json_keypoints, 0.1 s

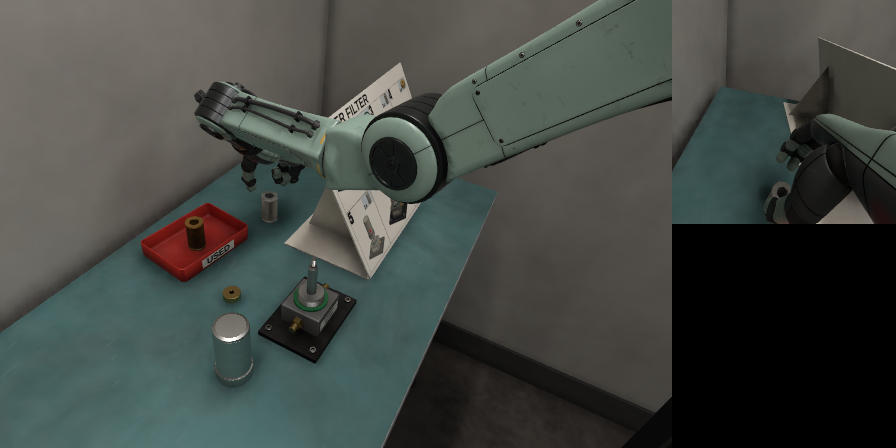R 618 -415 95, 23 -18 -96, -63 -77 0, 50, tips 20 22 149, 31 91 150, 8 90 150, -14 48 79. Camera 326 337 636, 14 -77 -63, -96 -25 9
{"arm": {"points": [590.5, -393.0, 209.6, 639.9, -387.7, 95.0, 595.7, -441.9, 94.7], "thumb": [19.7, 21.6, 148.6], "index": [31.0, 90.8, 149.9], "middle": [7.7, 90.5, 150.1], "ring": [-13.6, 48.5, 79.3]}}

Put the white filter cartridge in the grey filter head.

{"arm": {"points": [590.8, -392.9, 209.6, 640.1, -387.8, 94.9, 595.9, -442.0, 94.8], "thumb": [19.6, 21.3, 148.6], "index": [31.0, 90.2, 149.9], "middle": [7.7, 89.9, 150.1], "ring": [-13.6, 48.5, 79.4]}}
